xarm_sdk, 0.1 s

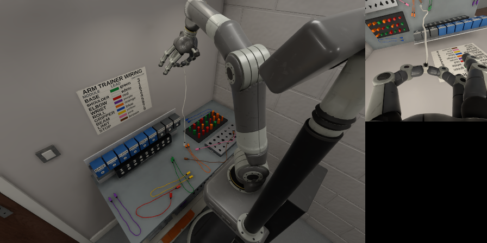R 604 -124 694, 36 6 -93, 21 97 14, 7, tips 0 -18 157, 30 94 176, 0 12 161, -30 94 176. Base. Camera -52 457 1084, 55 -50 -67, -68 -73 -2
arm.set_servo_cartesian([603.7, -123.8, 694.2, 171.4, 19.6, 164.5])
arm.set_gripper_position(38)
arm.move_thumb(0.0, -17.7, 156.9)
arm.move_index(30.3, 94.4, 176.5)
arm.move_middle(0.0, 12.3, 160.7)
arm.move_ring(-30.3, 94.2, 176.1)
base.move(0.0, 0.0, 0.0)

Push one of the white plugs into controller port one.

arm.set_servo_cartesian([603.6, -123.7, 694.3, 171.4, 19.6, 164.5])
arm.set_gripper_position(0)
arm.move_thumb(0.0, -9.3, 151.8)
arm.move_index(30.3, 94.7, 176.3)
arm.move_middle(0.0, -0.9, 153.4)
arm.move_ring(-30.3, 94.3, 176.0)
